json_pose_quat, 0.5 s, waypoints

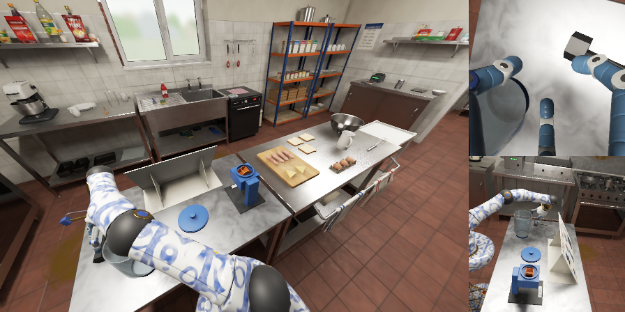R 487 399 106, -42 30 -86, 87 -15 -47, 60, tips 0 -38 147, 33 19 147, -33 19 147. Base. Camera 15 108 713, 69 -39 -61, -49 -87 0
{"arm": {"position": [0.487, 0.399, 0.106], "rotation": [0.256, -0.755, -0.600, 0.074], "gripper": 0.060, "thumb": [0.000, -0.038, 0.147], "index": [0.033, 0.019, 0.147], "middle": [-0.033, 0.019, 0.147]}, "base": [0.000, 0.000, 0.000]}

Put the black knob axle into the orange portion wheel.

{"arm": {"position": [0.477, 0.435, 0.069], "rotation": [0.299, -0.665, -0.683, 0.049]}}
